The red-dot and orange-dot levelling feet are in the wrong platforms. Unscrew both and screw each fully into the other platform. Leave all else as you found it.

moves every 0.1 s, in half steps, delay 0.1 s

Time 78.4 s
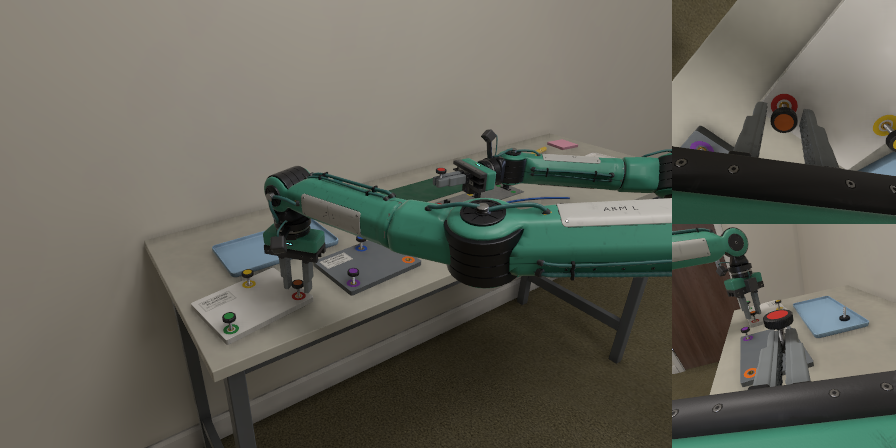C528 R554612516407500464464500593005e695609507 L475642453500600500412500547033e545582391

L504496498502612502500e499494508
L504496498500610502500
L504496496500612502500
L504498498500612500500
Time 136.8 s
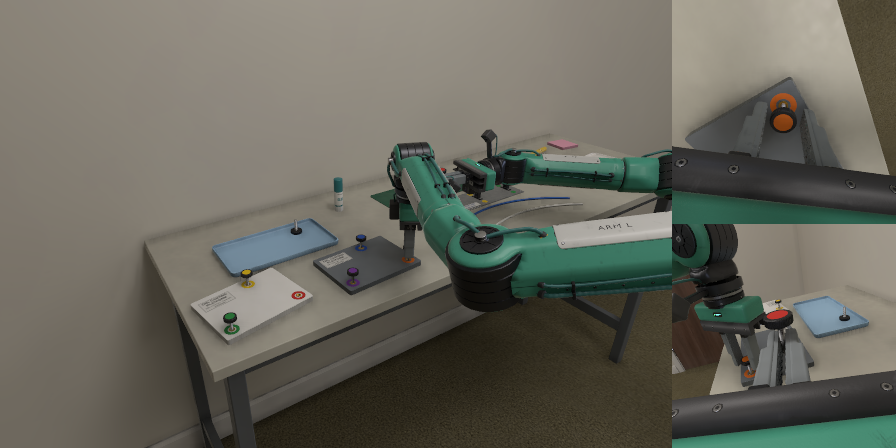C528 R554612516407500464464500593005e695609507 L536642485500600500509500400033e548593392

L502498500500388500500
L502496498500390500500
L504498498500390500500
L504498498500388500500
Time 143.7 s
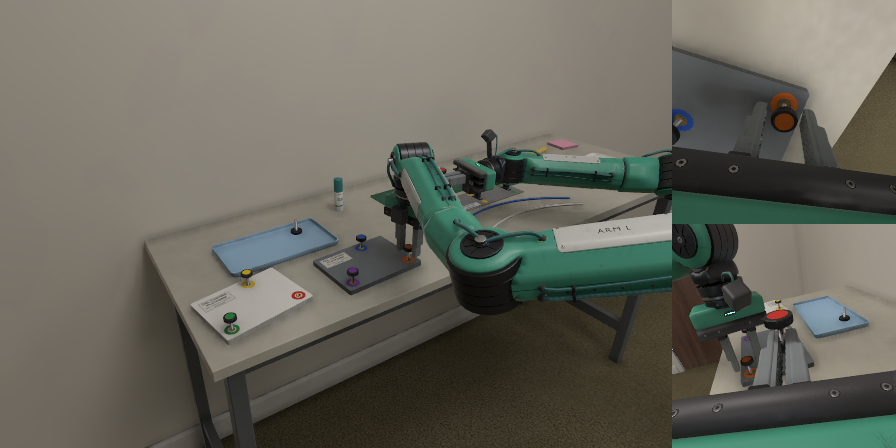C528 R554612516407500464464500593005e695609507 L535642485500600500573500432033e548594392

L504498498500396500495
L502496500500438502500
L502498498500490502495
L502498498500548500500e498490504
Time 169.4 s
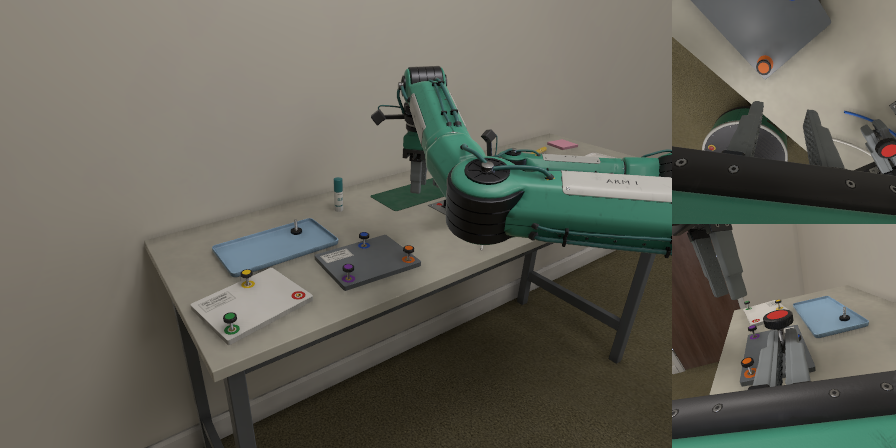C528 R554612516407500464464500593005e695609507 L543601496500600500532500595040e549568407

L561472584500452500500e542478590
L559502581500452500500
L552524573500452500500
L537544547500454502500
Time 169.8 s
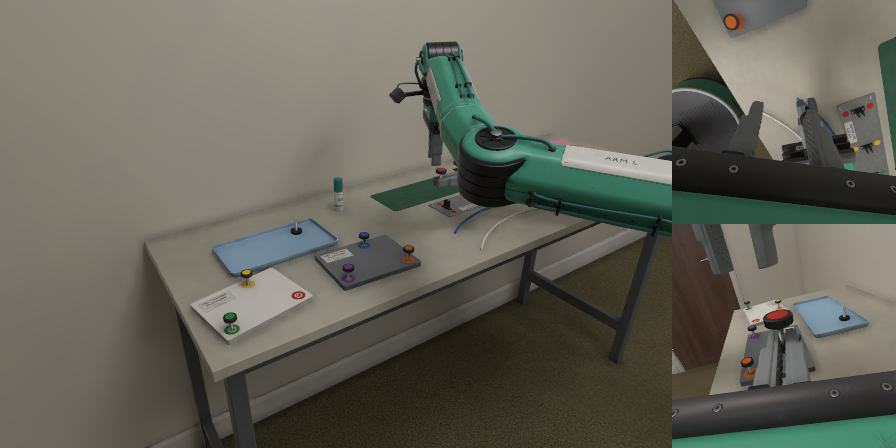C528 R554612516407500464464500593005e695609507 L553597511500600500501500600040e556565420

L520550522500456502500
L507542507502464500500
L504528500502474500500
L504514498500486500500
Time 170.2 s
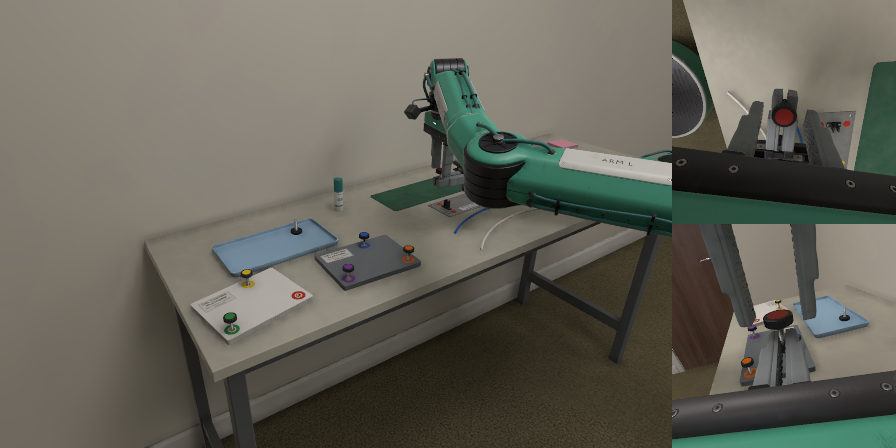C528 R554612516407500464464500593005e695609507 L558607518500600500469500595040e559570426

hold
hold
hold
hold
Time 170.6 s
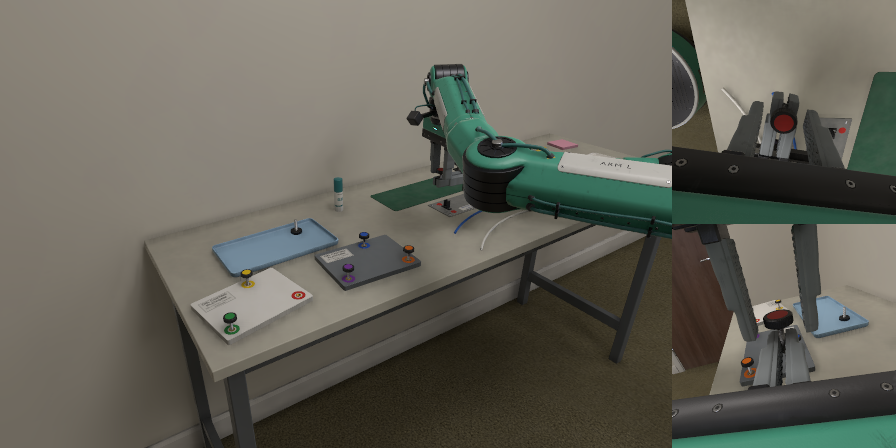C528 R554612516407500464464500593005e695609507 L558609518500600500463500593040e559572426

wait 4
L502498498500500500495
hold
L502496498
L502496498500500500495
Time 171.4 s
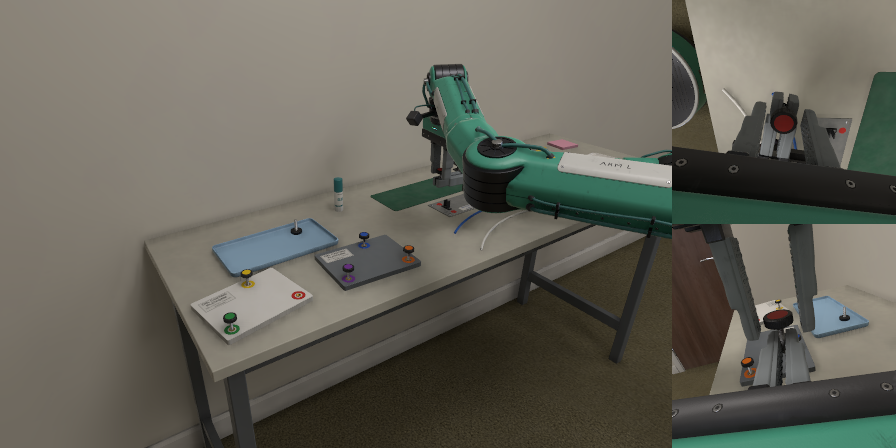C528 R554612516407500464464500593005e695609507 L558609518500600500464500593035e559572426

hold
hold
L504498498500500502495
hold
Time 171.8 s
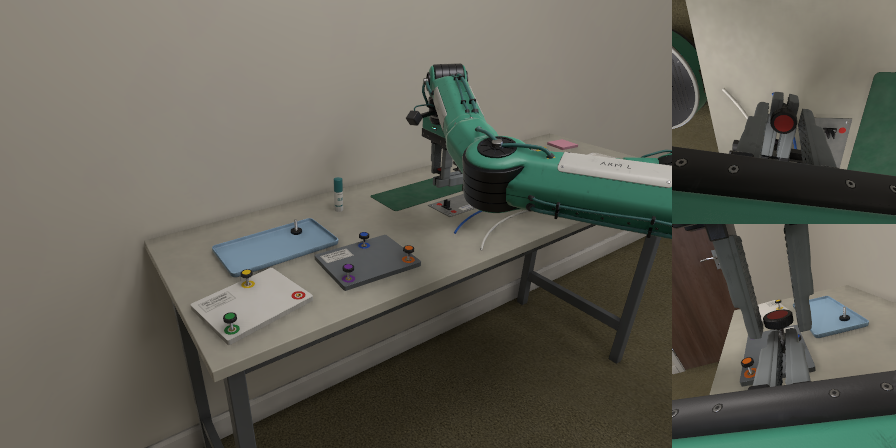C528 R554612516407500464464500593005e695609507 L558609518500600500463500593025e559572426

L504496498502500500495
hold
L502498498500500500500
L502498498500500500495
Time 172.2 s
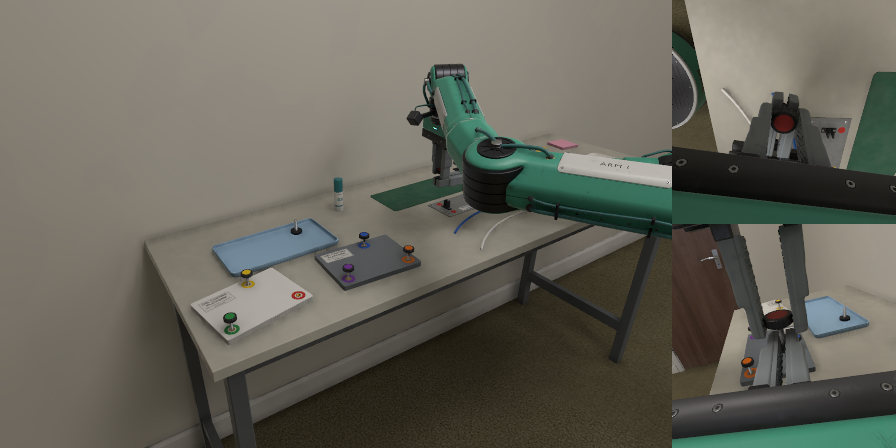C528 R554612516407500464464500593005e695609507 L558609518500600500464500593023e559572426

hold
hold
R504496498500500502535
hold
hold
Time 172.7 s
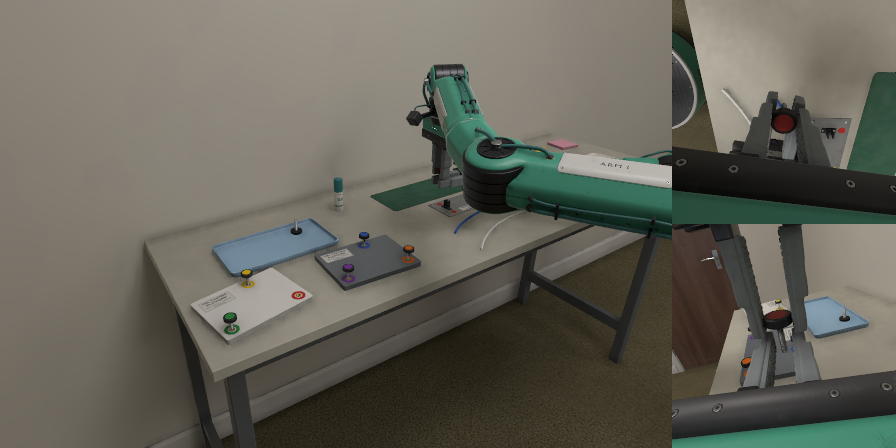C528 R554612516407500464464499593028e695609507 L558609518500600500463500593023e559572425

hold
R510498501 L502488498500486500500
R521498507 L498474496500462500500
R541498515 L484464484500434500500e496484498
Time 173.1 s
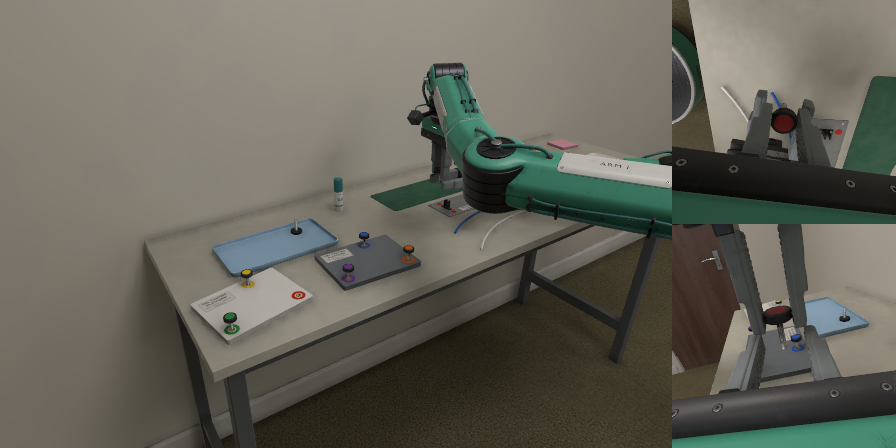C528 R555612516407500464464499593040e696610507 L558608518500600500456500590023e559571425

R560496521e553504532 L458460463498410500500e486482478
R570496524 L434466444498396500500e480488465
R569496526 L421478434500392500500e473500455
R560498521 L415488432500392500500e473504453
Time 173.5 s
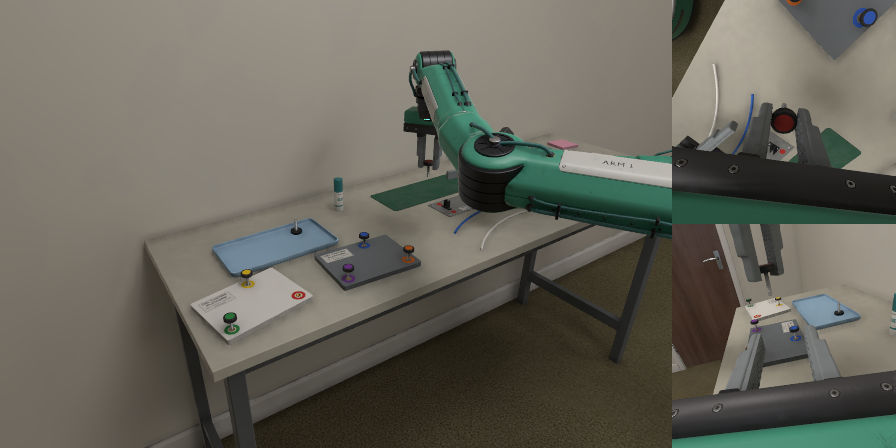C528 R568612521407500464464499593040e707611514 L547600509500600500409500542023e555568420

R545498515 L416494430498392500500e478504451
R525498507 L416496430498392500500e479500453
R512498501 L416500430500392500500
L414502429500392500500
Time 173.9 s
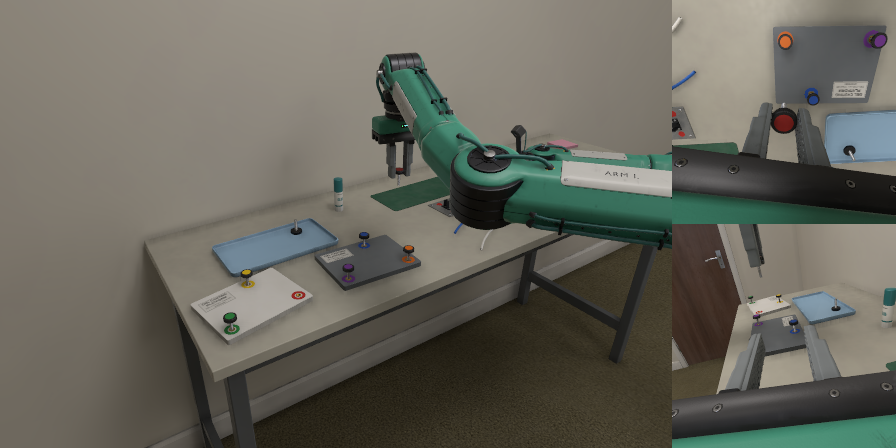C528 R575612524407500464464499593040e717612517 L525600493500600500411500454023e548569405

L413506431498392500500
L415508432498392500500
L415512432498392502500e491498471
L417516432500392502500
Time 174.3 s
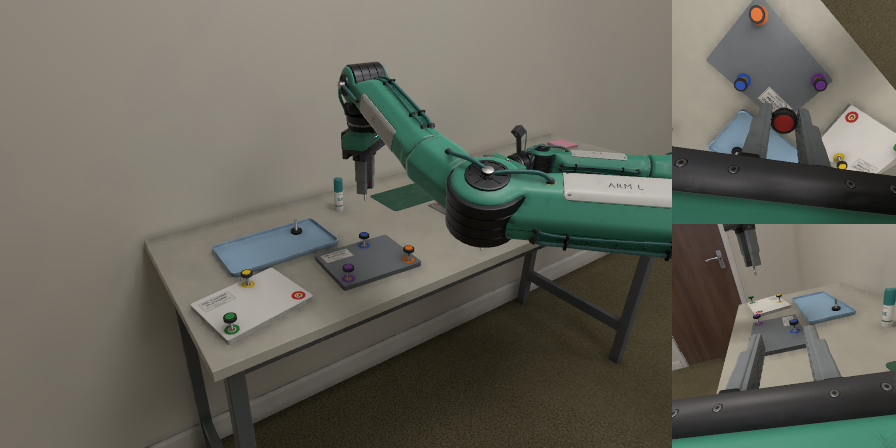C528 R575612524407500464464499593040e717612517 L508602480501600500463500407023e546571398

L417520432500392502500
L421530432500394500500
L423540437500392500500
L428554441498392502500
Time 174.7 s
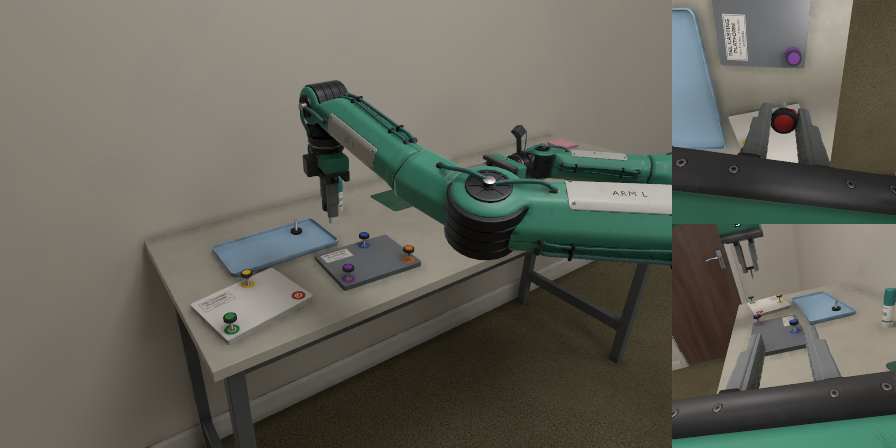C528 R575612524407500464464499593040e717612517 L490608466501600500542500409023e545572392

L438566448498392502500e503516506
L451578458500392502500
L465582470500394502500
L480578480500394502500
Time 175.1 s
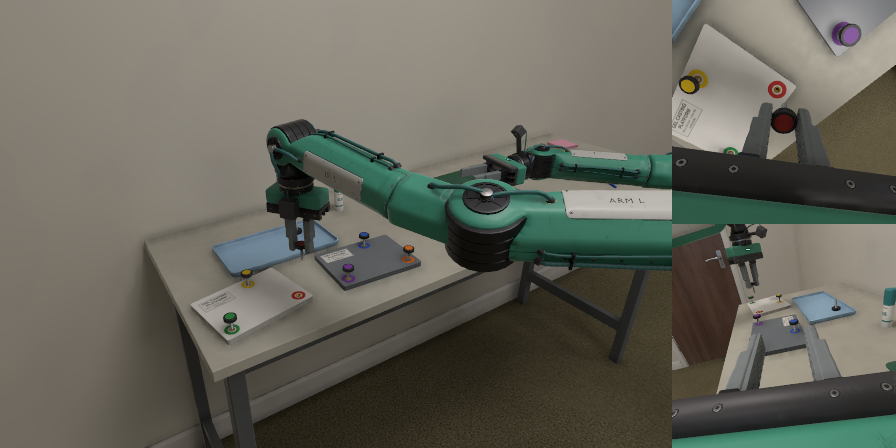C528 R575612524407500464464499593040e717612517 L476623455501600500595499468023e545576391

L493568491500392502500
L500550496500404500500
L504534498500426500500
L504516498500456500500
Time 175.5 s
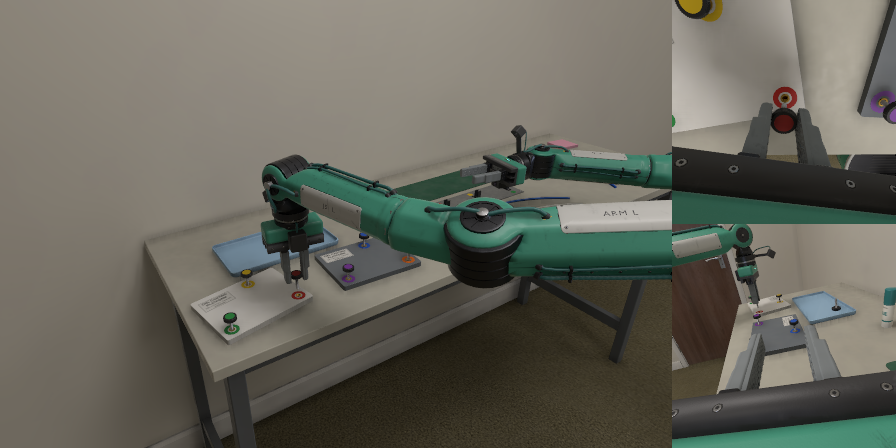C528 R575612524407500464464499593040e717612517 L474638454500600500589500545023e546584393

L504506498500482500500
hold
hold
hold
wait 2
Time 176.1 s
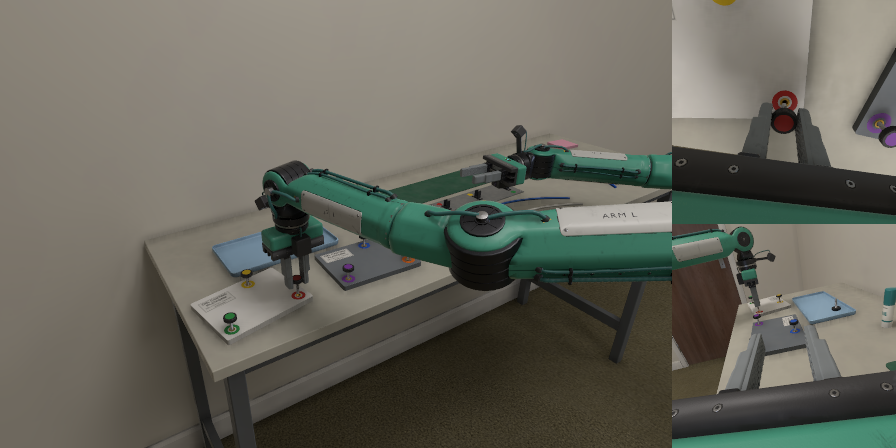C528 R575612524407500464464499593040e717612517 L474639454500600500585500552023e546584393

L506494499
hold
hold
hold
L504500500500490500500
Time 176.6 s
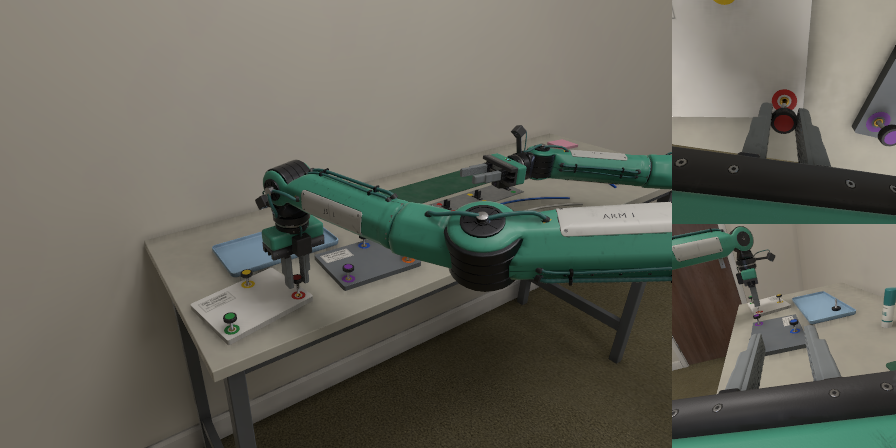C528 R575612524407500464464499593040e717612517 L474639454500600500585500552023e546584393

L504504502500484500500e504494517
L504506500500488502500
L502504498
L504504496500504500500
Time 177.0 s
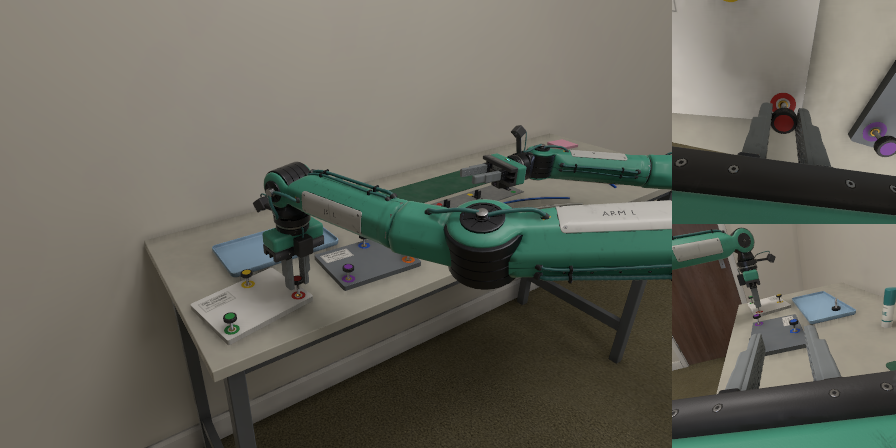C528 R575612524407500464464499593040e717612517 L474640454500600500581500559023e546584393

L504500498500516500500
L504500498500552500500
L504500498500590500500
L504500498500608500500
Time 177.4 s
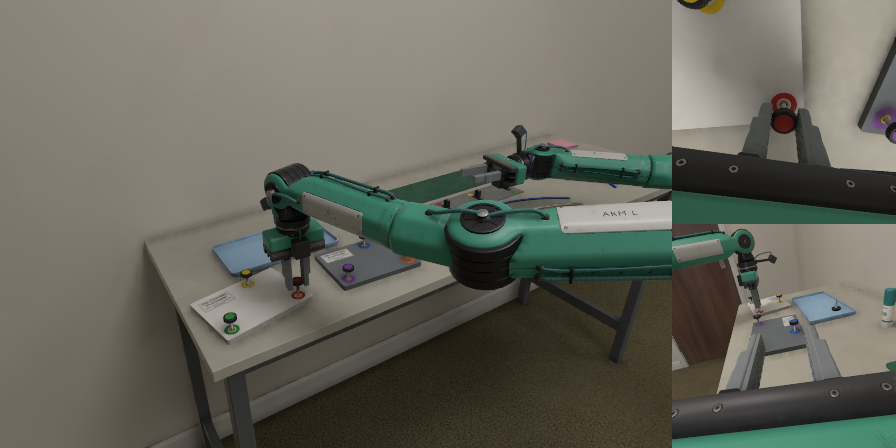C528 R575612524407500464464499593040e717612517 L474641454500600500594500535023e546584393

L504500498500612500500
L504500498500612500500
L504500498500612500500e503492512
L502500498500614500500
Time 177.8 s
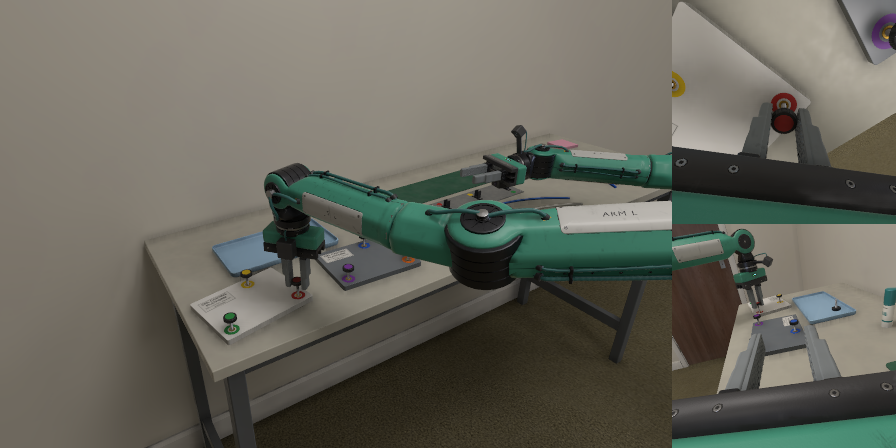C528 R575612524407500464464499593040e717612517 L474641454500600500589500455023e546584393

L502500498502612500500
L504500498502610500500
L504500498500612500500
L504500500500614502500
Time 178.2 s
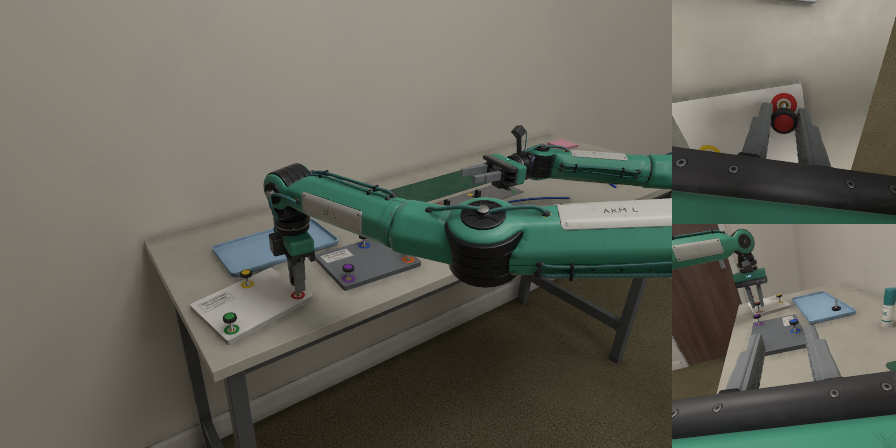C528 R575612524407500464464499593040e717612517 L474641454500600500516500401023e546583393

L504500500502612502500
L502500500502612500500e503494512
L502500500500612500500
L504500500500612500500
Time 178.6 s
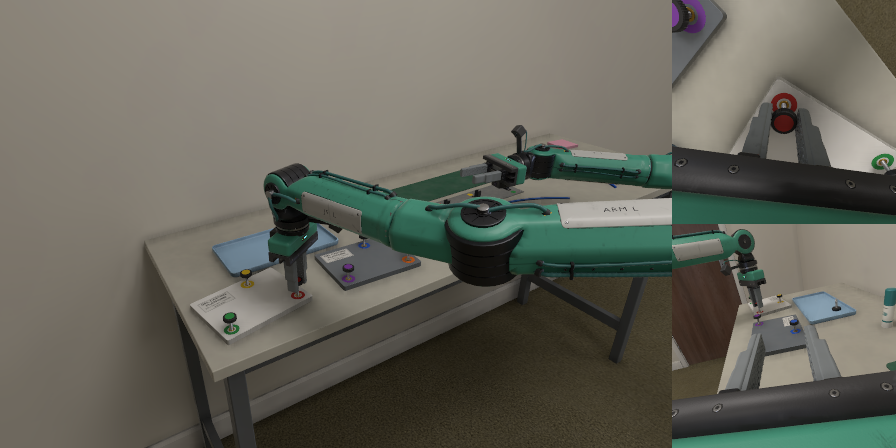C528 R575612524407500464464499593040e717612517 L474641454500600500446500416023e546583393

L504500500502612500500
L504500498502612500500
L504500498500610502500
L504500498500612502500e501494508
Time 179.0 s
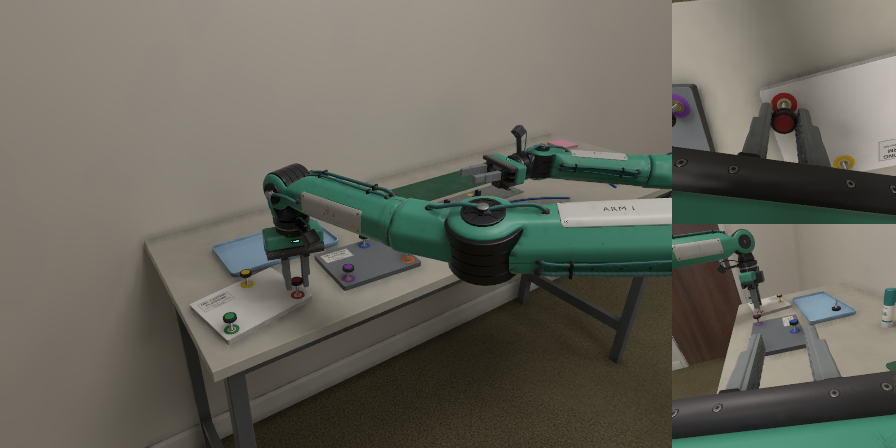C528 R575612524407500464464499593040e717612517 L474641454500600500401500484023e546583393

L506500499500612500500
L506500499500612500500
L506500501502612500500
L506500501502612500500
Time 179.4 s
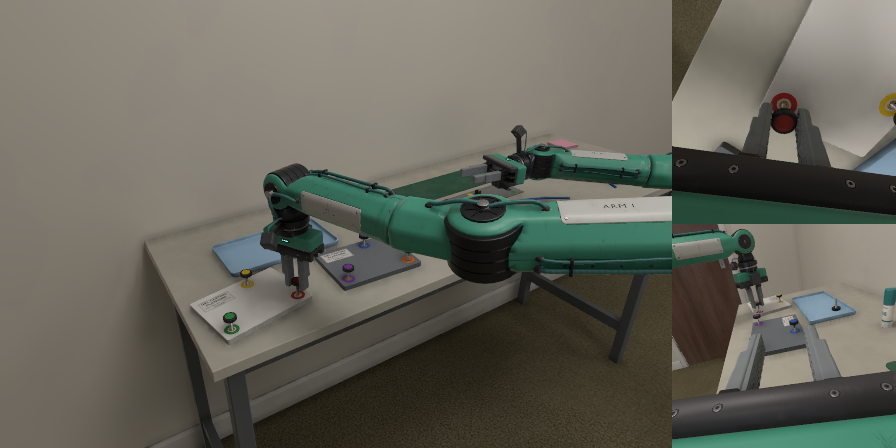C528 R575612524407500464464499593040e717612517 L474641454500600500422500562023e546582393

L506500499500612500500
L506500499500612502500
L504500498502612502500e499496506
L504500498502612500500
